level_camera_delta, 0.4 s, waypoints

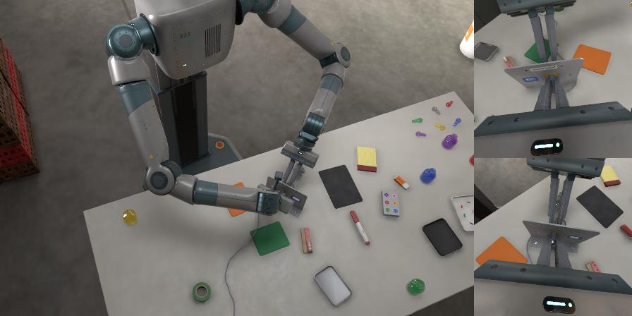R 216 1446 716, 28 82 50, 87 0 -49, 10. L 236 1455 751, -34 72 -61, -87 1 49, 10. Base. Camera 2379, 3 86 52, 100 -4 0

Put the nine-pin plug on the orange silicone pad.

R499500499500500500490 L499500500500500500525 B500500500
